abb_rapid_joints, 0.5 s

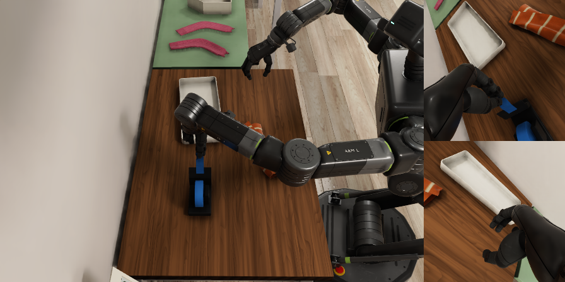R joints 112 58 -96 115 75 -63 42, 519 -200 109, 0 -1 -100, 94 35 -1, 44, tips 14 17 124, 24 77 125, 6 76 125, -10 40 66, -21 39 60. L joints 105 27 -83 47 104 -90 -58, 639 232 123, -5 29 -95, -18 94 30, 0, tips 15 -40 125, 24 -49 125, 7 -49 127, -10 -40 61, -21 -39 55. Torso joints 182. Base. Camera 421 1033 1078, 15 -66 -74, -98 -21 -1
T_ROB_R: MoveAbsJ [112.1,58.1,-95.5,115.1,74.6,-63.1,41.6], vmax, fine, tool0;
T_ROB_R: g_MoveTo 44.4;
T_ROB_R: Set_thumb [14.5,17.1,124.1];
T_ROB_R: Set_index [23.8,76.5,125.0];
T_ROB_R: Set_middle [6.5,76.4,125.4];
T_ROB_R: Set_ring [-10.2,40.1,66.2];
T_ROB_R: Set_little [-21.3,39.1,59.5];
T_ROB_L: MoveAbsJ [105.4,27.4,-83.1,46.6,104.1,-90.1,-58.4], vmax, fine, tool0;
T_ROB_L: g_MoveTo 0.0;
T_ROB_L: Set_thumb [14.9,-39.8,125.3];
T_ROB_L: Set_index [24.5,-48.8,125.1];
T_ROB_L: Set_middle [7.2,-49.2,126.8];
T_ROB_L: Set_ring [-9.6,-40.1,60.7];
T_ROB_L: Set_little [-21.0,-39.5,54.8];
Set_torso [182.2];
Set_base [0.0,0.0,0.0];

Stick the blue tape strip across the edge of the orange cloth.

T_ROB_R: g_MoveTo 44.6;
T_ROB_R: Set_index [23.8,77.2,124.9];
T_ROB_R: Set_middle [6.5,77.0,125.4];
T_ROB_R: Set_ring [-10.3,40.2,65.5];
T_ROB_R: Set_little [-21.0,39.0,59.6];
T_ROB_L: MoveAbsJ [98.3,36.3,-71.2,48.2,115.5,-85.8,-65.9], vmax, fine, tool0;
T_ROB_L: Set_thumb [15.8,-54.2,119.9];
T_ROB_L: Set_index [22.0,-42.3,122.4];
T_ROB_L: Set_middle [5.6,-40.5,122.3];
T_ROB_L: Set_ring [-9.6,-41.1,56.7];
T_ROB_L: Set_little [-21.2,-40.9,51.4];
Set_base [-0.1,0.0,0.0];
